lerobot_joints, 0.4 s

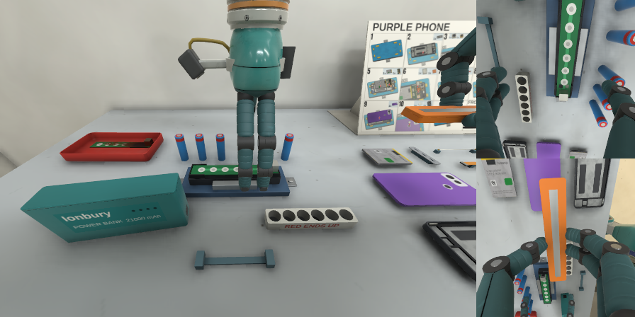R joints 96 89 -77 131 -83 79 63, 367 -263 171, -1 1 -100, -100 -2 1, 18, tips 0 -17 145, 12 18 146, -12 18 146. L joints 108 34 -90 103 -87 73 92, 397 -19 94, -3 0 -100, 100 1 -3, 120, tips 0 69 146, 12 -68 147, -12 -68 147. Torso joints 444. Base. Head 0 38. Camera 191 0 236, 79 0 -62, 0 -100 0
{"right_j1.pos": 96.1, "right_j2.pos": 89.1, "right_j3.pos": -77.2, "right_j4.pos": 131.4, "right_j5.pos": -82.9, "right_j6.pos": 79.1, "right_j7.pos": 62.7, "right_grip.pos": 15, "right_thumb_x.pos": 0.0, "right_thumb_y.pos": -17.5, "right_thumb_z.pos": 144.9, "right_index_x.pos": 11.5, "right_index_y.pos": 18.0, "right_index_z.pos": 146.0, "right_middle_x.pos": -11.5, "right_middle_y.pos": 18.0, "right_middle_z.pos": 146.0, "left_j1.pos": 108.0, "left_j2.pos": 33.7, "left_j3.pos": -90.3, "left_j4.pos": 103.0, "left_j5.pos": -87.5, "left_j6.pos": 73.2, "left_j7.pos": 91.5, "left_grip.pos": 95, "left_thumb_x.pos": 0.0, "left_thumb_y.pos": 68.7, "left_thumb_z.pos": 146.1, "left_index_x.pos": 11.5, "left_index_y.pos": -68.1, "left_index_z.pos": 147.1, "left_middle_x.pos": -11.5, "left_middle_y.pos": -68.0, "left_middle_z.pos": 147.1, "t1.pos": 444.1, "forward.pos": 0.0, "left.pos": 0.0, "turn_left.pos": 0.0, "pan.pos": -0.1, "tilt.pos": 38.1}

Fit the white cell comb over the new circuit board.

{"right_j1.pos": 96.1, "right_j2.pos": 89.1, "right_j3.pos": -77.2, "right_j4.pos": 131.4, "right_j5.pos": -82.9, "right_j6.pos": 79.1, "right_j7.pos": 62.7, "right_grip.pos": 3, "right_thumb_x.pos": 0.0, "right_thumb_y.pos": 12.6, "right_thumb_z.pos": 128.9, "right_index_x.pos": 11.5, "right_index_y.pos": -5.8, "right_index_z.pos": 135.1, "right_middle_x.pos": -11.5, "right_middle_y.pos": -5.8, "right_middle_z.pos": 135.1, "left_j1.pos": 109.0, "left_j2.pos": 28.8, "left_j3.pos": -89.7, "left_j4.pos": 102.7, "left_j5.pos": -87.8, "left_j6.pos": 73.6, "left_j7.pos": 96.5, "left_grip.pos": 72, "left_thumb_x.pos": 0.0, "left_thumb_y.pos": 56.0, "left_thumb_z.pos": 145.8, "left_index_x.pos": 11.5, "left_index_y.pos": -50.0, "left_index_z.pos": 146.9, "left_middle_x.pos": -11.5, "left_middle_y.pos": -50.0, "left_middle_z.pos": 146.9, "t1.pos": 444.1, "forward.pos": -0.2, "left.pos": 0.0, "turn_left.pos": 0.0, "pan.pos": -0.1, "tilt.pos": 38.1}
